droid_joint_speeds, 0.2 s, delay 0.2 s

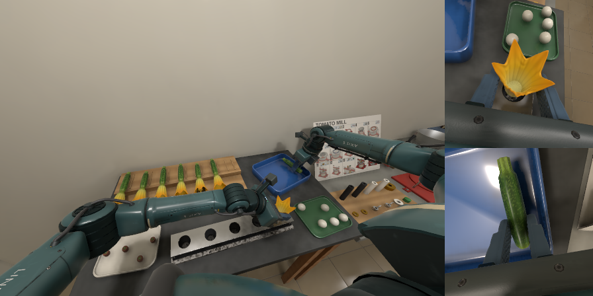R joints 67 72 -82 75 -91 64 -9, 482 -517 44, 18 4 -98, 19 -98 0, 22. L joints 64 -7 -96 85 -117 32 2, 307 -297 81, -5 -80 -59, -100 6 0, 46. Torso joints 455. Base. Head -18 37. Camera 112 -27 537, 76 -25 -60, -31 -95 0

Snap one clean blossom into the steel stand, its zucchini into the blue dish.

[-0.03, -0.02, -0.01, -0.04, 0.00, -0.05, -0.02, 0.66, -0.02, 0.00, -0.02, -0.04, 0.03, -0.03, -0.05, 0.45, 0.000, 0.000, 0.000, 0.00, 0.00, 0.00]
